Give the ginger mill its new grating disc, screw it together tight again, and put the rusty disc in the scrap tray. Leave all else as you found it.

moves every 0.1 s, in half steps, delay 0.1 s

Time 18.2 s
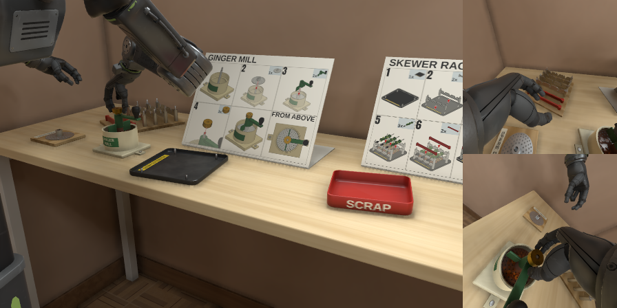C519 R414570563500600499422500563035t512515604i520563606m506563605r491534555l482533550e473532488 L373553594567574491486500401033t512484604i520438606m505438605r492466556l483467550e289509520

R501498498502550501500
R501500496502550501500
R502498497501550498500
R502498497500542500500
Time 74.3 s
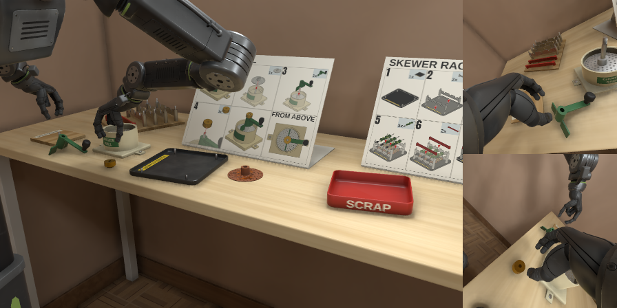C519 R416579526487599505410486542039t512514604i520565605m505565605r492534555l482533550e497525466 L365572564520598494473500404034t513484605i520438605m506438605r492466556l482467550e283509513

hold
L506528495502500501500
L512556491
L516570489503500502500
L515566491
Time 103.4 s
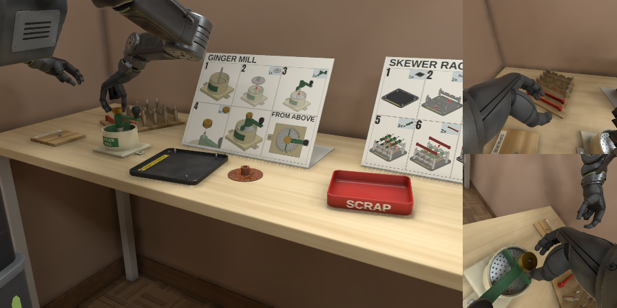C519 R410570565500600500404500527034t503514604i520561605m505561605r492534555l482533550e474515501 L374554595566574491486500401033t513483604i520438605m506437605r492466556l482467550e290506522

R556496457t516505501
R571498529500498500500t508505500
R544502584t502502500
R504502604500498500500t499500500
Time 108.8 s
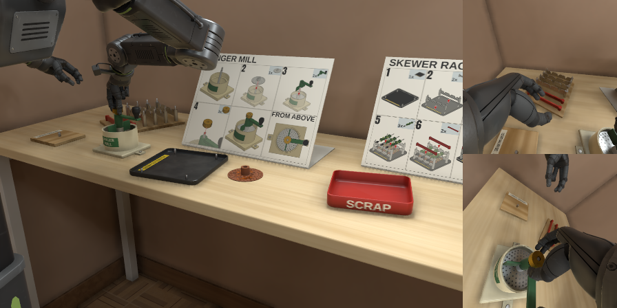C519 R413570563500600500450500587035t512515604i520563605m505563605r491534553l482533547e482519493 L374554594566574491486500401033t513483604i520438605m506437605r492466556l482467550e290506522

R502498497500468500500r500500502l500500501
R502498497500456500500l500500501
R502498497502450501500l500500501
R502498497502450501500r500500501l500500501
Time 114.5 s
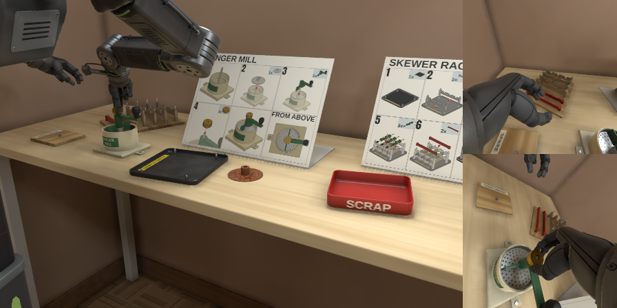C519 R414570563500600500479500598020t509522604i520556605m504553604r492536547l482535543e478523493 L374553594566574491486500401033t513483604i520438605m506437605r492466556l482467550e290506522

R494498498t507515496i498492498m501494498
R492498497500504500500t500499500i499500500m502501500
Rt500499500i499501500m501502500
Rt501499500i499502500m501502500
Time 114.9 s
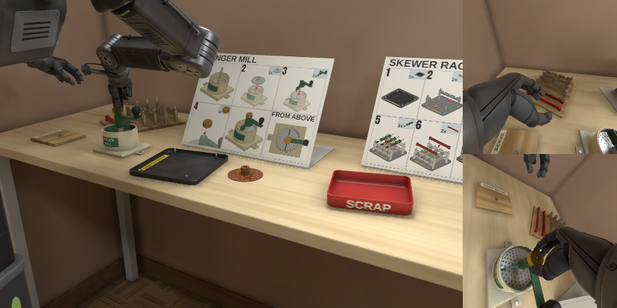C519 R413570563500600500480500598023t507520604i520557605m505555605r492536547l482535543e478523493 L374554594566574491486500401033t513483604i520438605m506437605r492466556l482467550e290506522

R495500496t502499500i499503500m501502500
Rt503496500i499505500m501504500
Rt504491500i500510500m501511500r500500501l500500502
Rt505492500i501507500m500512500r500498505l500498504
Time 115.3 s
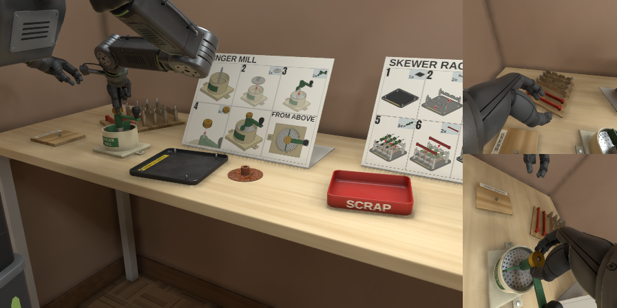C519 R413570563500600500481500598030t509517604i519561605m506559605r492536547l482535543e478523493 L373553594566574491486500401033t513483604i520438605m506437605r492466556l482467550e289506522

Rt503496500i501503500m500506500r500499504l501498505
Rt501500500r500498505l500499503
Rt500502500m499498500r500500503
Rl500500501
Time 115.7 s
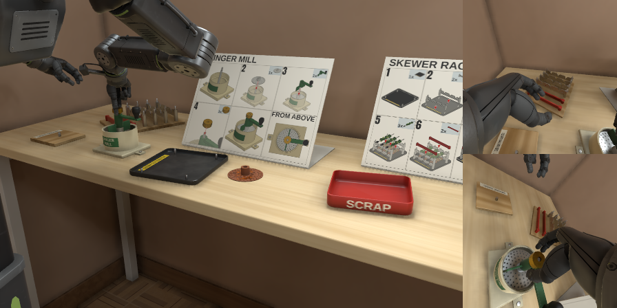C519 R413570563500600500481500598042t512512604i520566605m506567605r492534553l482534548e478523493 L373554594566574491486500401033t513483604i520438605m506437605r492466556l482467550e290506522

Rr500500502
R501496498
R502472497l500500501
R502440497r500499501
R514422488500506503500
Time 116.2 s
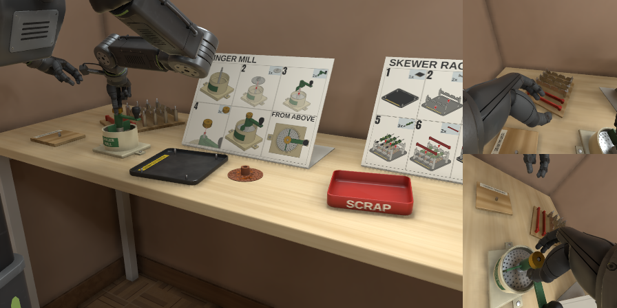C519 R413569563500600500481500598041t513512604i520565605m505566605r492534554l482534549e478523493 L373554594566574491486500401033t513483604i520438605m506437605r492466556l482467550e290506522

R533422477504510505500l501499501
R563446458504520511500
R593470441506530515500e580494425
R616492425507538518500e591496398
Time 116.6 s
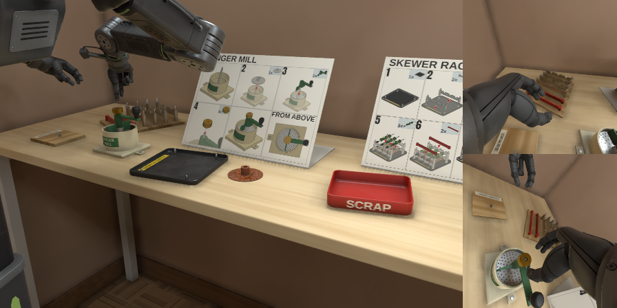C519 R418557559497600502488498599041t513512604i520565605m505566605r492533555l482533550e486519489 L373554594566574491486500401033t513483604i520438605m506437605r492466556l482467550e290506522

R626502418508542519500
R629510415508544519500
R629516415507544520500
R627524416507544520500
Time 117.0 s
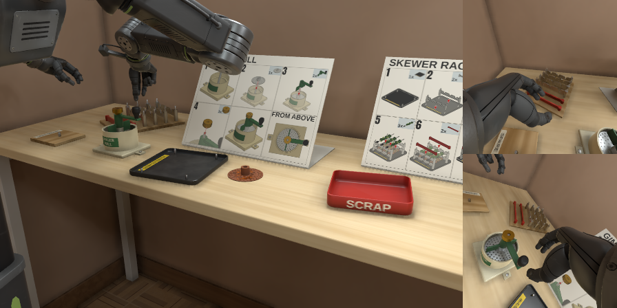C519 R437557548487599508511493599041t513512604i520565605m505566605r492533555l482533550e501518469 L374553594566574491486500401033t513483604i520438605m506437605r492466556l482467550e290506522

R627530416507542520500
R625534417507542518500e552444373
R625538417507542518500e543434382
R623540418508544519500e534426393
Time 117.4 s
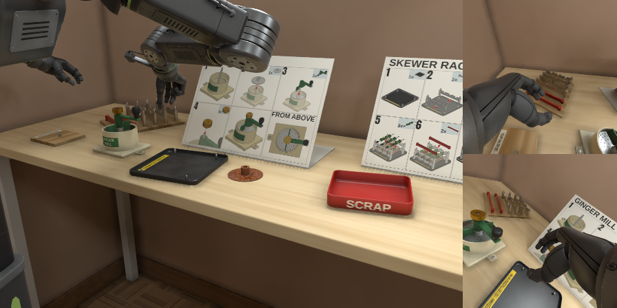C519 R457562536479596516534492594041t513512604i520565605m505566605r492533555l482533550e510511448 L374553594566574491486500401033t513483604i520438605m506437605r492466556l482467550e290506522

R623540418508544519500
R621540419508542519500
R621540419508542519500
R621540419508542519500
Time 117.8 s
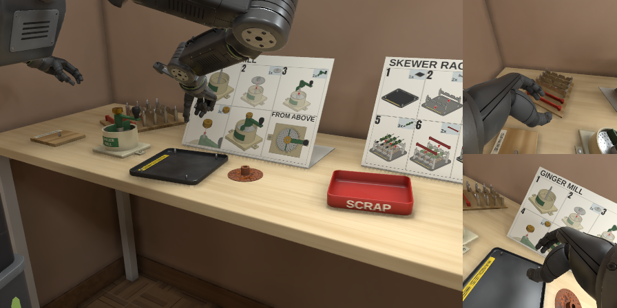C519 R477568524474593526556493582041t513512604i520565605m505566605r492533555l482533550e514498433 L374553594566574491486500401033t513483604i520438605m506437605r492466556l482467550e290506522

R622540417508544519500
R622540417507544520500
R618540419505542519500
R589530437505532514500
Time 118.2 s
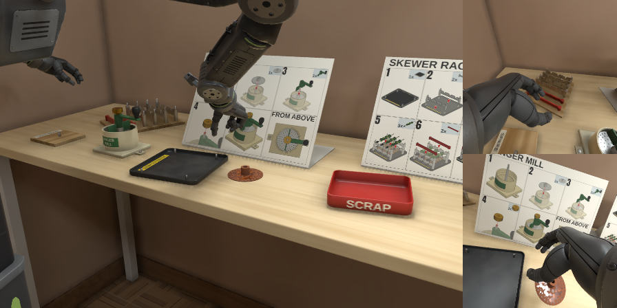C519 R496575512471588537574497567041t513512604i520565605m505566605r492533555l482533550e515488427 L374553594566574491486500401033t513483604i520438605m506437605r492466556l482467550e290506522

R553518460
R523506480502510504500
hold
R500500497500502500500
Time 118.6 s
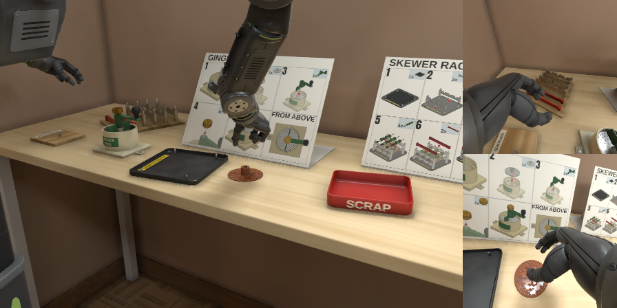C519 R506578506471586541581500558041t513512604i520565605m505566605r492533555l482533550e515485427 L374553594566574491486500401033t513483604i520438605m506437605r492466556l482467550e290506522

hold
hold
R498536499t500502500i500498500m500499500
R497570500t500504500
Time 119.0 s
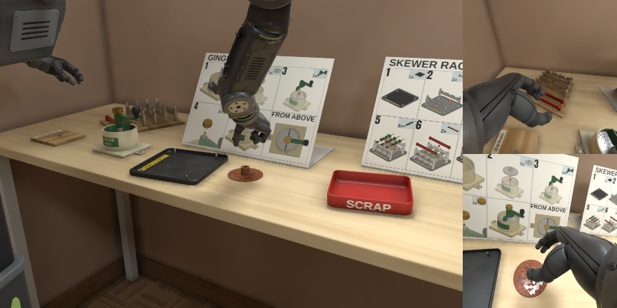C519 R506578506471586541582500558040t513512604i520565605m505566605r492533555l482533550e515486427 L374553594566574491486500401033t513483604i520438605m506437605r492466556l482467550e290506522

R496586499t501517497i499491498m500492498r500501499l500500499
R496580499t500501500i500499500m500499500r500501500l500501500
R497566498498500499500t501515497i499492498m500492498r500500499l500500499
R500554497t499494502i501503501m500501501r500500501l500500501
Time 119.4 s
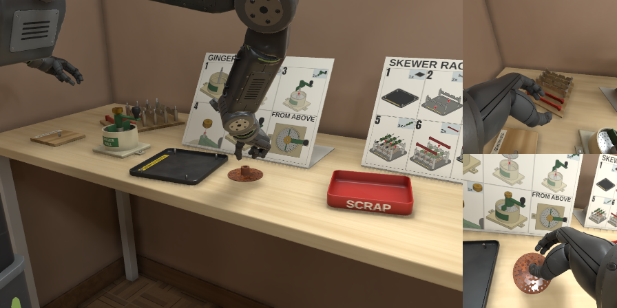C519 R505591506471586541582500558027t513521603i519560605m505562604r492534555l482533549e513498428 L374553594566574491486500401033t513483604i520438605m506437605r492466556l482467550e290506522

R500536497t500495501
hold
hold
hold
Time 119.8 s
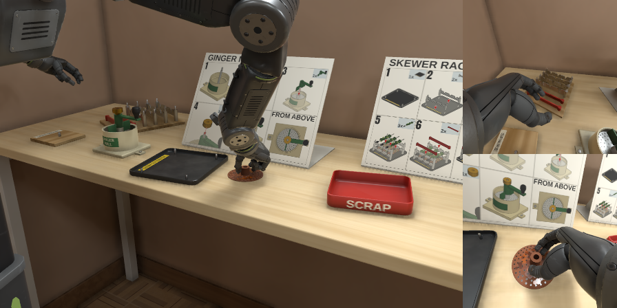C519 R506596506471587541582500558032t513517604i520562605m505562605r492534556l482533550e512502428 L374553594566574491486500401033t513483604i520438605m506437605r492466556l482467550e290506522

hold
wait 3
R496498499
hold
hold
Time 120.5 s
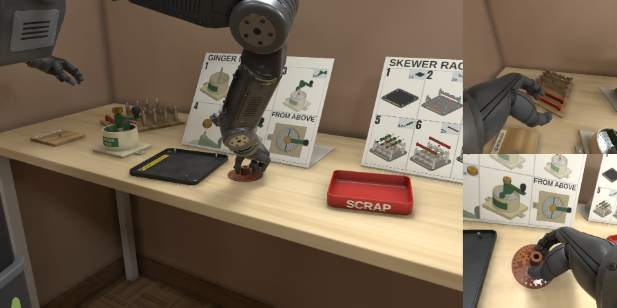C519 R505597506471587541582500558033t513516604i520562605m505562605r492534556l482533550e512502428 L374553594566574491486500401033t513483604i520438605m506437605r492466556l482467550e290506522

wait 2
R500500497500502500500t500505500i500495500m500496500
R501500498
Rt500505500i500495500m500496500
R501498498t500504500i500495500m500496500
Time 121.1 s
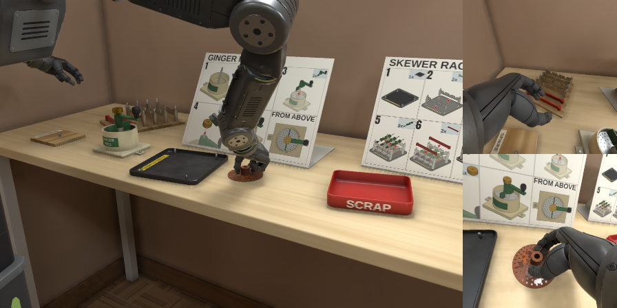C519 R505597506472587541582500557025t513520604i520558605m505559605r492534556l482533550e512502428 L374553594566574491486500401033t513483604i520438605m506437605r492466556l482467550e290506522

R500498497t500503500i500495500m500496500
Rt500503500i500495500m500496500
Rt500503500i500494500m500496500
Rt500499500i499499500m500496500
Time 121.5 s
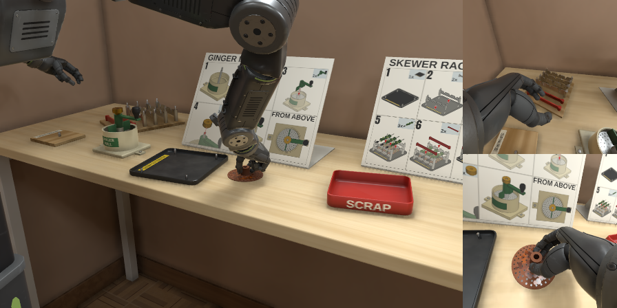C519 R505597506472587541582500557018t513523604i521554606m505554605r492534556l482533550e512502428 L374553594566574491486500401033t513483604i520438605m506437605r492466556l482467550e290506522

Rm500496500
R498496499m500495500
R498482499t500506499i500495499m500499499
R502464497t501512497i500493498m500498498r500500498l500500498
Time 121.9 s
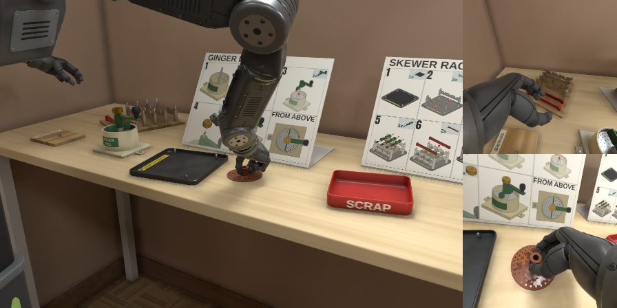C519 R505596506472587541582500557018t513521605i520553606m505550606r492534556l482533550e512502428 L374553594566574491486500401033t513483604i520438605m506437605r492466556l482467550e290506522

R513446490502504501500t500511498m500499499l501500498
R527436481502510501500t501511497i499494498m500498499r500500497
R550428468500520500500t502512497i498493498m500496499l501500498
R571424456500528500500i498492498m500495498r500500498
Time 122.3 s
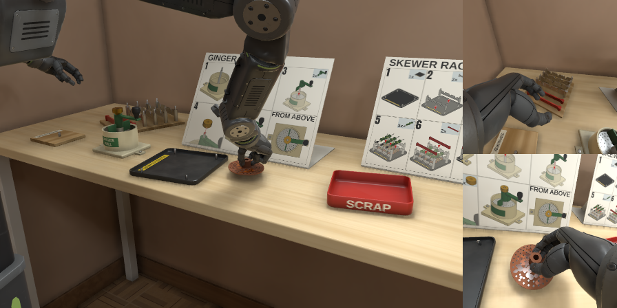C519 R508589504473587542584500554014t512524604i521552606m505551605r492534553l483533548e514492427 L374553594566574491486500401033t513483604i520438605m506437605r492466556l482467550e290506522

R585428449500532500500t503514496i498491497r500500498l500500498
R590438445500532500500t503516495i498489496m500494497r500500498l500500498e500418480
R594452443500534500500t503517494m500493497r500500498e494444468
R599466440500534500500r500500498l500500498e490470457
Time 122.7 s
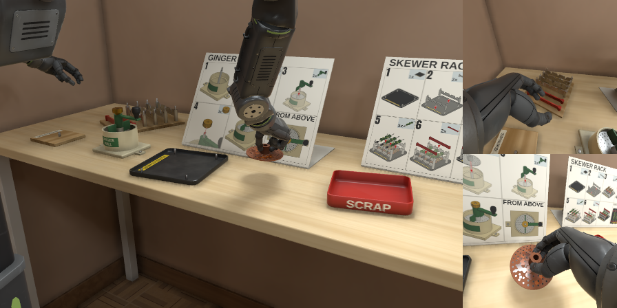C519 R520579498479587545591500542014t512524604i520551606m505551605r492534551l483533546e515481426 L374553594566574491486500401033t513483604i520438605m506437605r492466556l482467550e290506522

R607480433500536500500r500500498e489490456
R611490431500536500500e489500456
R615496429501536498500t504517495r499501498l500501499e490508464
R614500431501536498500e492512471
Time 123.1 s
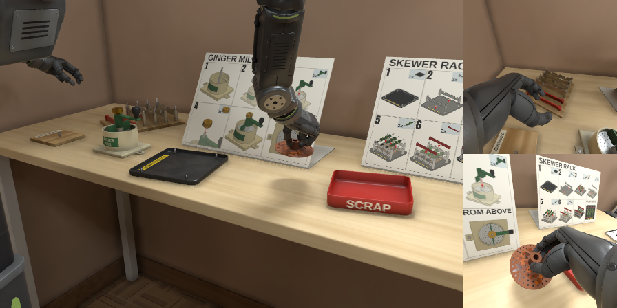C519 R539575488489587549598500522014t512525604i520551606m505551605r492534549l482533544e513477418 L374553594566574491486500401033t513483604i520438605m506437605r492466556l482467550e290506522

R615504429500536500500e495516481
R614508431500536500500e496522489 Le501504498
R614512431500536500500e500528503
R612514432500536497500e503532510 Le503504500
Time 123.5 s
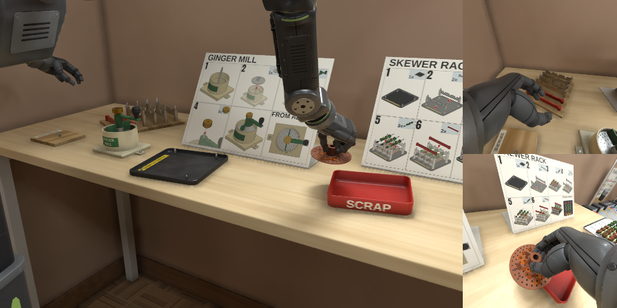C519 R558576477498586550600501502014t513525604i520551606m505550605r491535548l482534544e512480415 L374553594566574491486500401033t513483604i520438605m506437605r492466556l482467550e290506522

R589512447500530497500i498489496m499494497r500501499l500501499e503528512
R556506467e503520510
hold
hold
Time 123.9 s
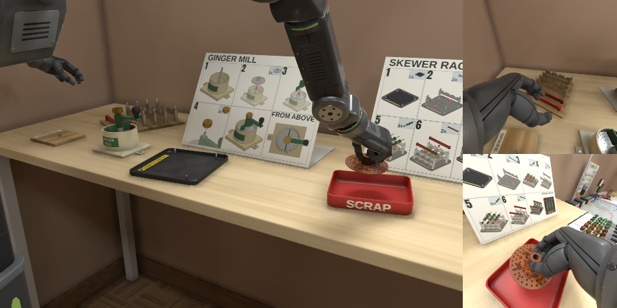C519 R572578470506586550599501488013t513525604i520552606m505550604r491535547l482535543e512484416 L374553594566574491486500401033t513483604i520438605m506437605r492466556l482467550e290507522

hold
hold
R497524498487500497500
R498546496476500495500
